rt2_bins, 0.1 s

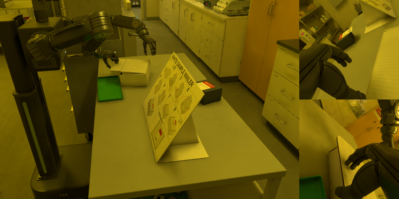R 390 28 98, 38 3 -92, 66 70 29, 44, tips 13 11 104, 20 68 105, 5 68 106, -9 34 55, -18 33 50. L 616 75 134, 6 -25 -97, -48 84 -25, 63, tips 12 -1 105, 20 -77 105, 5 -77 105, -8 -33 55, -18 -33 50. Base. Camera 404 -1365 621, 12 86 -49, 99 -15 -2

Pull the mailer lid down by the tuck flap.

0 128 128 128 128 128 128 117 128 128 128 128 128 128 128 128 128 128 128 128 128 128 128 128 120 126 134 123 114 54 128 128 128 128 128 128 128 128 128 128 128 128 128 128 128 128 128 128
